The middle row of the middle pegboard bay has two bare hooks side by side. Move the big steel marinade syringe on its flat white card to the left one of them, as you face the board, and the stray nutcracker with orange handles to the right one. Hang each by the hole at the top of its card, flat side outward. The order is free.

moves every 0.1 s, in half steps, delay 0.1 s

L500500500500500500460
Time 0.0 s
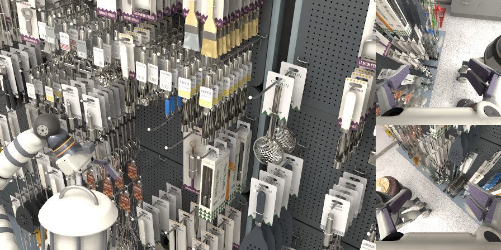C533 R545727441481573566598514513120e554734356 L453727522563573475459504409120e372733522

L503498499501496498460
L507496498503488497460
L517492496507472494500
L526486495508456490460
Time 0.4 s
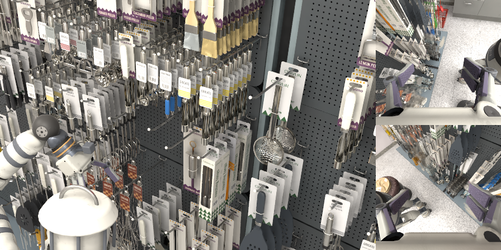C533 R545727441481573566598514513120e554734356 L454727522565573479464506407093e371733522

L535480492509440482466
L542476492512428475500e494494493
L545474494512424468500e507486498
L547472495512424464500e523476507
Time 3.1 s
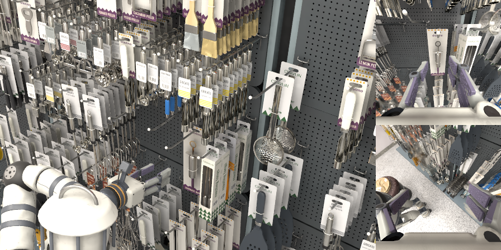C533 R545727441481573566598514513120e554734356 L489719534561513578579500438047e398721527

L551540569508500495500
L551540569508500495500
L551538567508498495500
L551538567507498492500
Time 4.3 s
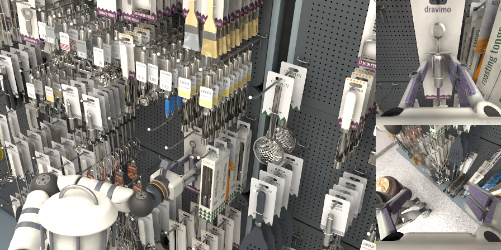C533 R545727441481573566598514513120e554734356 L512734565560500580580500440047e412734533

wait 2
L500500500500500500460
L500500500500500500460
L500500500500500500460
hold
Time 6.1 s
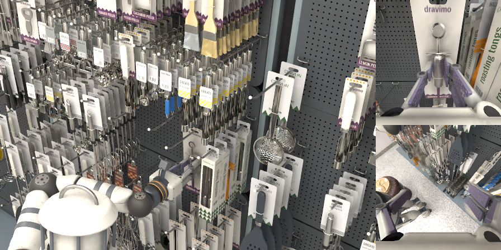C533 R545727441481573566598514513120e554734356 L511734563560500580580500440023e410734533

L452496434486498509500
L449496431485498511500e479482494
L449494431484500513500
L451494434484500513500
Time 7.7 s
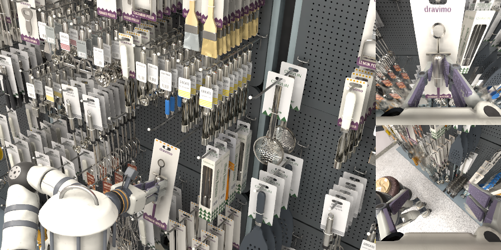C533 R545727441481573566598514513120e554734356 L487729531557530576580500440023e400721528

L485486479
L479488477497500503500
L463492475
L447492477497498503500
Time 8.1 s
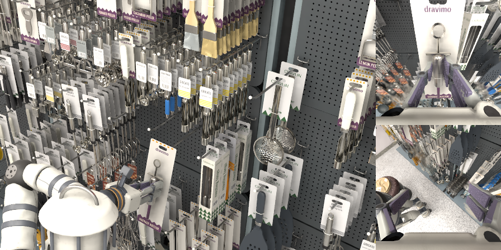C533 R545727441481573566598514513120e554734356 L484726527557534575580500440023e399718526

L428492498
L413488524
L404484553503500497500
L404482572506500496500
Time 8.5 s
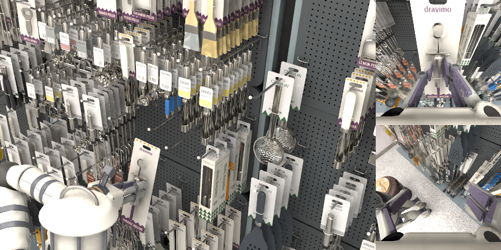C533 R545727441481573566598514513120e554734356 L471724526556535575580500440023e388720524

L407482584512498492500
L414486585515498489500
L427490579516498487500
L440492571515498489500
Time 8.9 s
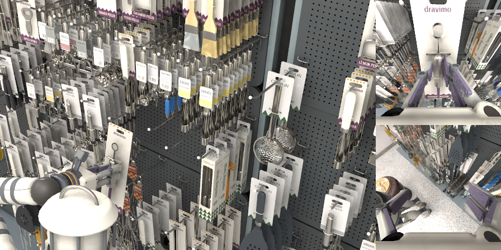C533 R545727441481573566598514513120e554734356 L452721543558526577580500440023e361741517

L459496557512500492500
L475500544508500495500
L488500525
hold
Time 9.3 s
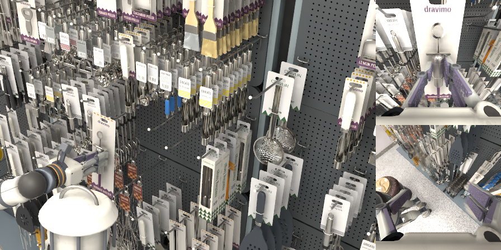C533 R545727441481573566598514513120e554734356 L445720553559518578580500440023e355748512

hold
hold
hold
L509504505
L516508513
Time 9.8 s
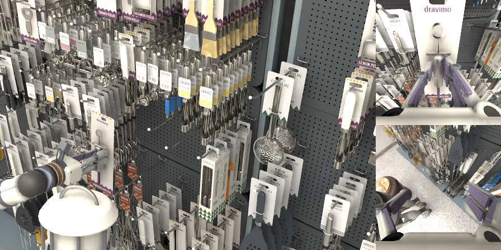C533 R545727441481573566598514513120e554734356 L444720554559518579580500440023e355749511

L520510516502500501500
L517510517503500499500
L515510517
L513510516503500499500
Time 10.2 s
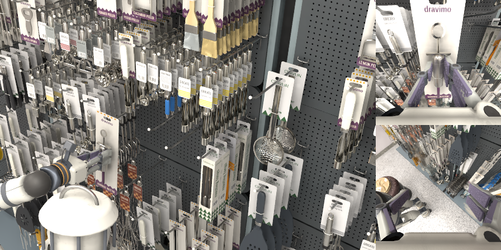C533 R545727441481573566598514513120e554734356 L448722557559517579580500440023e356748513

L513512516503500497500
L511512515503500497500
L511512515
L511512515503500499500
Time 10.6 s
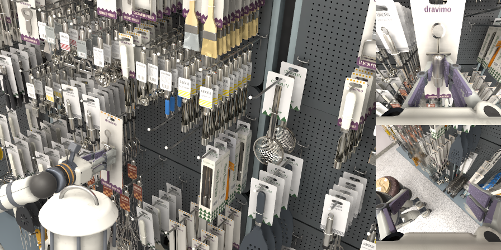C533 R545727441481573566598514513120e554734356 L450724560559514579580500440023e357748513

L511512515
L511512517503500497500
L514508520503500497500
L518504524506500496500
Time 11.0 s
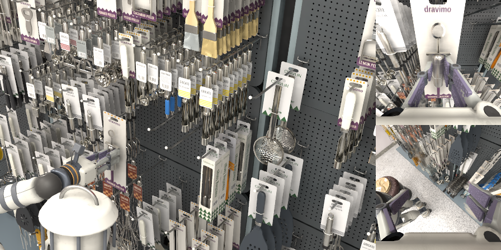C533 R545727441481573566598514513120e554734356 L453726564559512580580500440023e358748514

L524502533508500495500
L529502537510500491500
L529502541512500492500
L529502537512500492500
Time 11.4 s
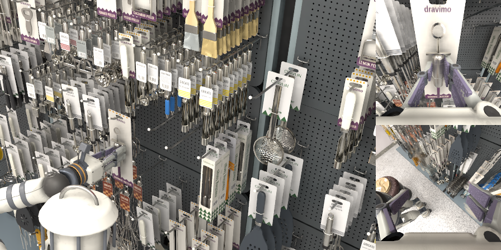C533 R545727441481573566598514513120e554734356 L458727570560505580580500440023e361747517

L518502524
hold
hold
hold
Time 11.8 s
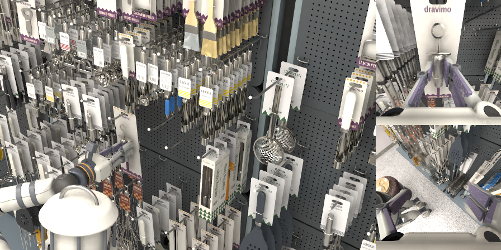C533 R545727441481573566598514513120e554734356 L461727574560499580580500440023e362747518

hold
L499500502500500500534
hold
hold
hold
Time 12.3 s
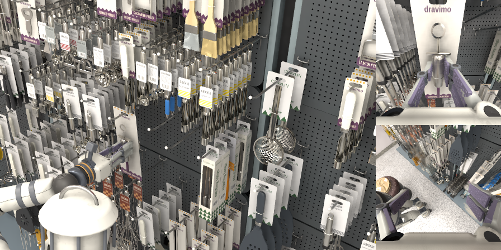C533 R545727441481573566598514513120e554734356 L461727574560500580580500440023e362747518

hold
hold
hold
hold
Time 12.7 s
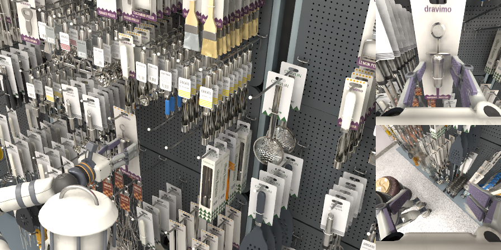C533 R545727441481573566598514513120e554734356 L461727574560500580580500440058e362747518

L496500494
L489500483
L477500465497500501500
L463500447495500502500
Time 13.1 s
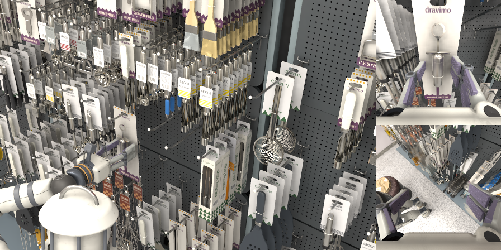C533 R545727441481573566598514513120e554734356 L459727572560500580580500440058e361747518

L464500432492500505500
L483496423490500509500
L520492420487500510500
L558488422488502508500
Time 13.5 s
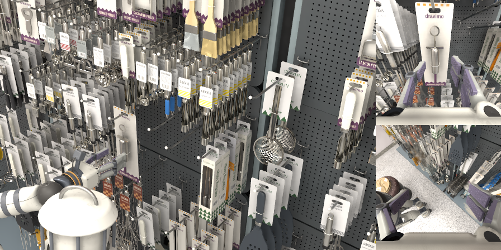C533 R545727441481573566598514513120e554734356 L454727559560506580580500440058e357749513

L583486425491500507500e594428566
L592486422493500506500
L594486423494500504500
L593484425
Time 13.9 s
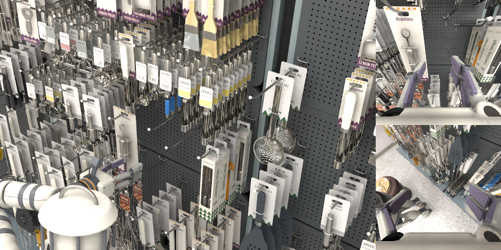C533 R545727441481573565598514513120e554734356 L469724545559514579580500440058e372737524

L594482429500500500500
L595482432506500496500
L599484433509502493500
L601482434512502492500
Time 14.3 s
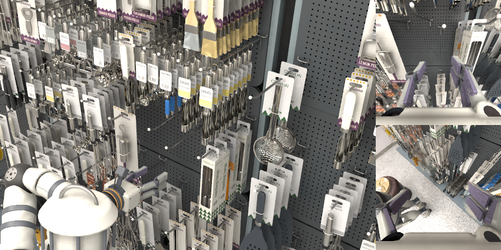C533 R545727441481573565598514513120e554734356 L486721531559512580581500441058e398723528

L599482437512502492500
L597484443513502490500e613462462
L589488468512502492500e583468463
L578490509
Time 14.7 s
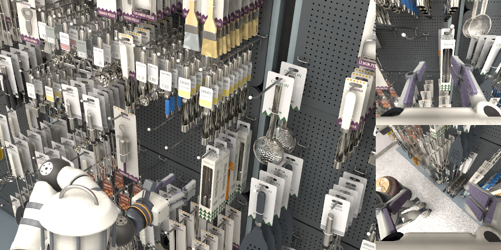C533 R545727441481573566598514513120e554734356 L505718520559503580580500440058e422714523

L564496546
L555500564
L545500562
L536500552
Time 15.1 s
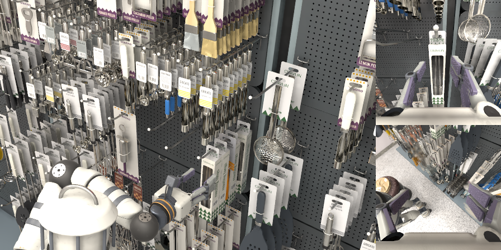C533 R545727441481573566598514513120e554734356 L518717527559501580580500441058e429714521

L527500542
L519502533
L514500525
hold
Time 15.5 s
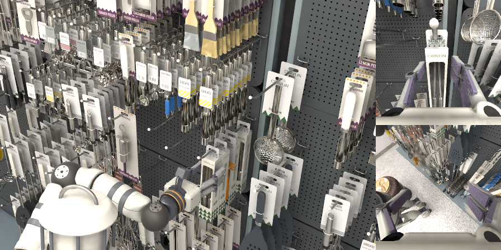C533 R545727441481573566598514513120e554734356 L523717535560500580580500440058e430716522

hold
L499500502
hold
L499500502500500500481
hold
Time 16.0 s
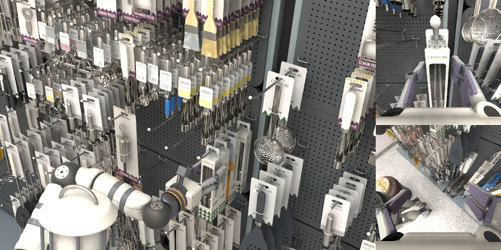C533 R545727441481573566598514513120e554734356 L524717535560500580580500440058e430717522

hold
hold
hold
hold
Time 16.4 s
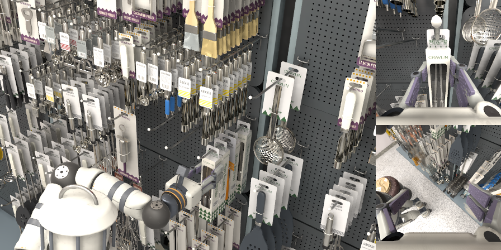C533 R545727441481573566598514513120e554734356 L523717536560500580580500440041e430717522

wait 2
L489498485497500501500
L478496472494500504500
L468496460491500507500
L469496458488500508500
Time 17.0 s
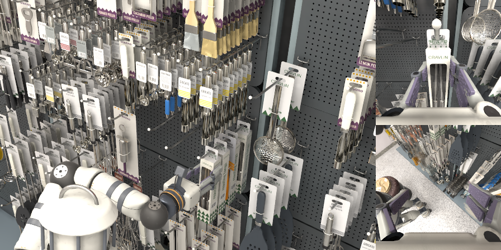C533 R545727441481573566598514513120e554734356 L521717532560504580580500440042e429715522

L471498463489500506500
L477498470492498505500
L483494478494498504500
L486488480497500503500
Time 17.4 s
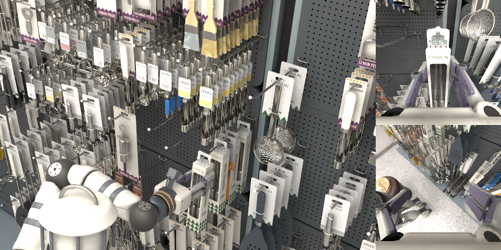C533 R545727441481573566598514513120e554734356 L516716526560511579580500440042e427712520

L488488482497500503500
L487488484
L489488483497500501500
L489488483497500501500
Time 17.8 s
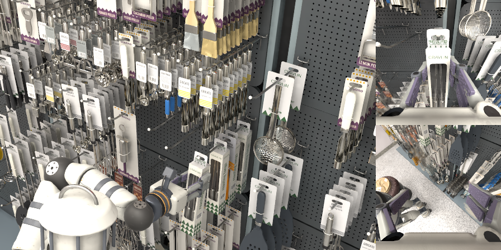C533 R545727441481573566598514513120e554734356 L513714522560514579580500440042e427710519

L489486485
L487486484497500501500
L484488481497500501500
L480490479
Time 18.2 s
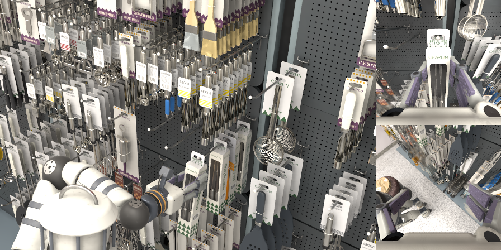C533 R545727441481573566598514513120e554734356 L511712519560516579580499440042e426708518

L466492487
L450496502
L429508528
L416518551
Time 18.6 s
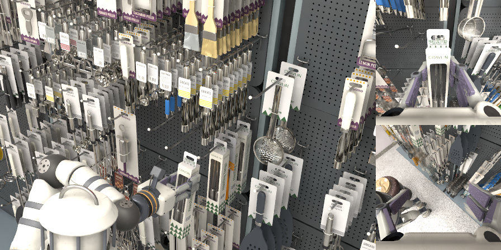C533 R545727441481573566598514513120e554734356 L505711517560516579580500440042e422707519

L421522562
L435518558499498502500
L456510547
L473504537
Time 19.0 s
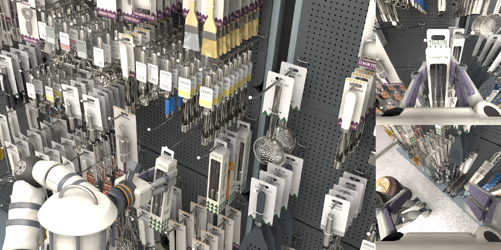C533 R545727441481573566598514513120e554734356 L491714527560517578580500439042e405714525

L485500522
L495500509
hold
hold
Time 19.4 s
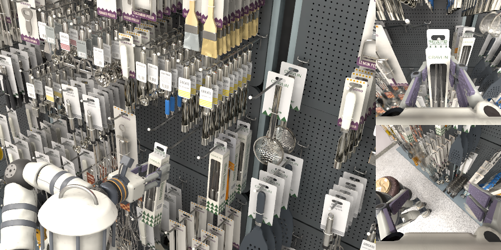C533 R545727441481573566598514513120e554734356 L487715532559517579580500440042e399717526

L500500500
L501500503
L505502508
L511506515
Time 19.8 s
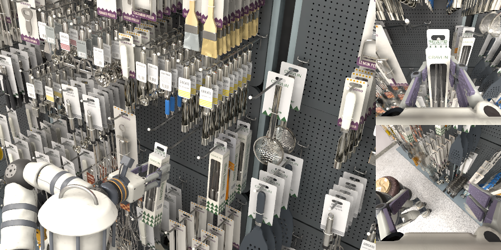C533 R545727441481573566598514513120e554734356 L488715533559517579580500440042e400717526

L514508518
L515510517
L513510516503500499500
L511510515
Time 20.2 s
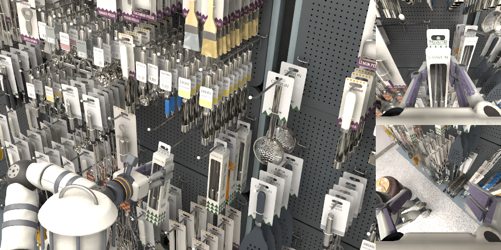C533 R545727441481573566598514513120e554734356 L490717536559517579580500440042e401719527

L511510515503502497500
L511510515
L511510515503500497500
L509510514
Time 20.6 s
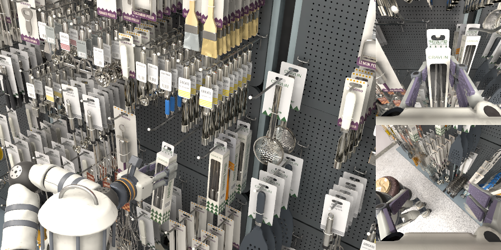C533 R545727441481573566598514513120e554734356 L492718539560515579580500439042e401721528

L510510513503500499500
L511510515503500499500
L512508518503500497500
L515504521506500496500
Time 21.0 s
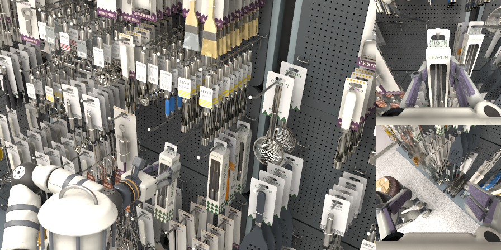C533 R545727441481573566598514513120e554734356 L495720541560512579580500440042e402722528

L518500524506500496500
L523500530506500496500
L528500539507500494500
L532502545509502493500
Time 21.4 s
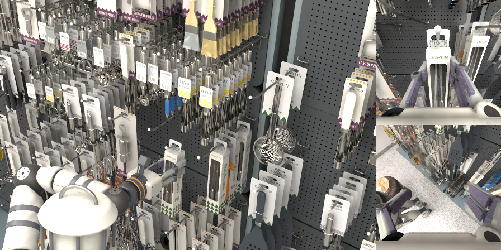C533 R545727441481573566598514513120e554734356 L498721547560508580580500440042e403724529

L531502542509502493500
L526502533508500495500
L516500519505500498500
hold
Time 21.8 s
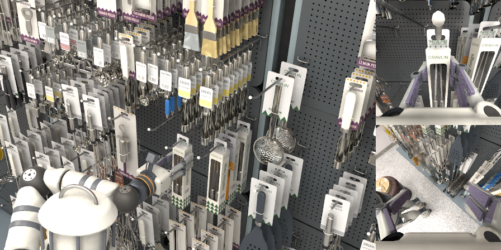C533 R545727441481573566598514513120e554734356 L504721554560500580580500440042e406727531

hold
L498500499
hold
L500500500500500500516
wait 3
